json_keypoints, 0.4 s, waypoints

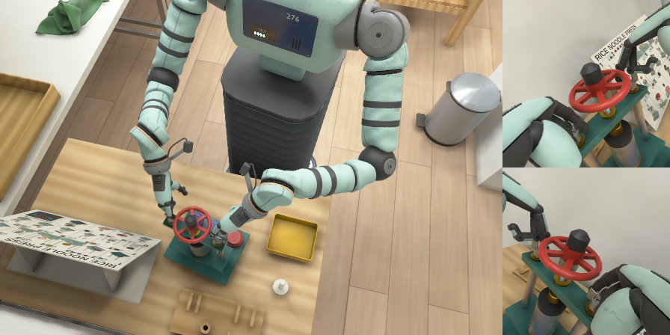R 516 -70 249, -4 36 -93, 97 24 5, 49, tips 13 -1 104, 11 85 104, 5 36 62. L 513 48 250, -5 -37 -93, -96 28 -6, 44, tips 13 1 105, 13 -74 106, 5 -36 63. Base. Camera 768 226 1164, -42 -17 -89, -41 91 1
{"right": {"points": [521.3, -114.1, 360.9, 482.6, -78.8, 247.6, 549.5, -62.1, 251.0], "thumb": [13.1, -1.1, 104.5], "index": [10.6, 84.9, 103.8], "middle": [5.1, 36.4, 62.4]}, "left": {"points": [519.6, 91.8, 361.4, 482.8, 56.6, 248.1, 544.0, 39.0, 251.7], "thumb": [13.1, 1.3, 104.6], "index": [13.2, -73.6, 106.2], "middle": [5.2, -36.4, 62.7]}, "base": [0.0, 0.0, 0.000]}

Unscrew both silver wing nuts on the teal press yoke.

{"right": {"points": [512.8, -115.2, 360.9, 475.2, -79.9, 247.4, 540.2, -63.4, 250.9], "thumb": [13.0, -1.0, 104.5], "index": [13.7, 80.8, 105.0], "middle": [5.1, 36.3, 61.8]}, "left": {"points": [534.2, 95.6, 365.6, 499.8, 72.5, 248.2, 563.4, 54.5, 251.7], "thumb": [13.1, 0.8, 103.8], "index": [12.7, -79.7, 104.9], "middle": [4.9, -36.4, 63.2]}, "base": [0.1, 0.0, 0.000]}
